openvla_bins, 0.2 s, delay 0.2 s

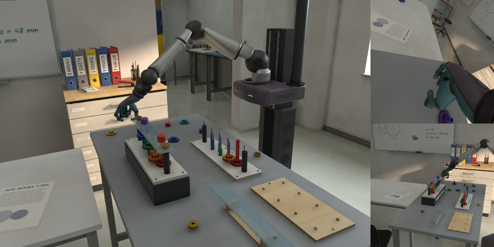R -273 -5 1379, 3 98 22, -100 1 10, 20, tips 17 23 106, 17 72 107, 7 44 74, -10 40 66, -21 39 59. Base. Camera 532, -4 -94 -34

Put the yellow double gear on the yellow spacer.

102 131 148 130 139 132 52 128 128 128 128 128 128 128 128 128 128 128 128 128 128 128 128 128 128
